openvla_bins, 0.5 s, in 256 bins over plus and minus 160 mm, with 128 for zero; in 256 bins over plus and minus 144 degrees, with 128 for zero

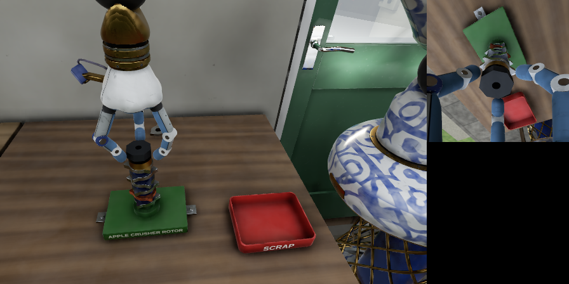R -127 8 466, -6 79 60, 75 -36 55, 51, tips 0 -33 146, 29 17 146, -30 17 146. Base. Camera 478, 6 -79 -61

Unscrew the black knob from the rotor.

128 129 128 128 127 127 71 128 133 128 124 125 128 133 126 128 128 128 128
